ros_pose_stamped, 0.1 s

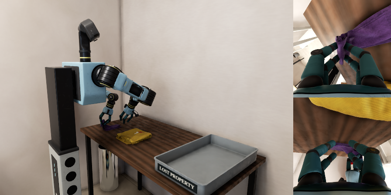R 407 140 96, -12 48 -87, -97 -26 0, 30, tips 18 -23 131, 19 23 131, -19 23 131, -19 -23 131. L 290 271 68, -32 19 -93, 81 -46 -38, 7, tips 18 9 131, 19 -14 133, -19 -11 132, -19 11 131. Base. Camera -429 -1134 562, 63 76 -18, 77 -64 0
right_pose: {position: {x: 0.4067, y: 0.1398, z: 0.0964}, orientation: {x: -0.766, y: 0.588, z: 0.204, w: 0.160}}
right_gripper: {position: 0.0297}
right_thumb: {thumb_x: 0.0183, thumb_y: -0.0229, thumb_z: 0.1312}
right_index: {index_x: 0.0186, index_y: 0.0230, index_z: 0.1311}
right_middle: {middle_x: -0.0186, middle_y: 0.0229, middle_z: 0.1311}
right_ring: {ring_x: -0.0186, ring_y: -0.0229, ring_z: 0.1310}
left_pose: {position: {x: 0.2900, y: 0.2713, z: 0.0676}, orientation: {x: -0.849, y: -0.493, z: 0.094, w: 0.167}}
left_gripper: {position: 0.0072}
left_thumb: {thumb_x: 0.0183, thumb_y: 0.0093, thumb_z: 0.1312}
left_index: {index_x: 0.0186, index_y: -0.0141, index_z: 0.1327}
left_middle: {middle_x: -0.0186, middle_y: -0.0112, middle_z: 0.1324}
left_ring: {ring_x: -0.0186, ring_y: 0.0114, ring_z: 0.1312}
base: {forward: 0.0000, left: 0.0000, turn_left: 0.000}

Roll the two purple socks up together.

right_pose: {position: {x: 0.4065, y: 0.1397, z: 0.0964}, orientation: {x: -0.766, y: 0.588, z: 0.204, w: 0.159}}
right_gripper: {position: 0.0295}
right_thumb: {thumb_x: 0.0183, thumb_y: -0.0232, thumb_z: 0.1313}
right_index: {index_x: 0.0186, index_y: 0.0228, index_z: 0.1311}
right_ring: {ring_x: -0.0186, ring_y: -0.0230, ring_z: 0.1310}
left_pose: {position: {x: 0.2924, y: 0.2709, z: 0.0671}, orientation: {x: -0.840, y: -0.499, z: 0.108, w: 0.182}}
left_gripper: {position: 0.0000}
left_thumb: {thumb_x: 0.0184, thumb_y: -0.0011, thumb_z: 0.1269}
left_index: {index_x: 0.0186, index_y: 0.0041, index_z: 0.1250}
left_middle: {middle_x: -0.0186, middle_y: 0.0059, middle_z: 0.1245}
left_ring: {ring_x: -0.0186, ring_y: -0.0035, ring_z: 0.1246}
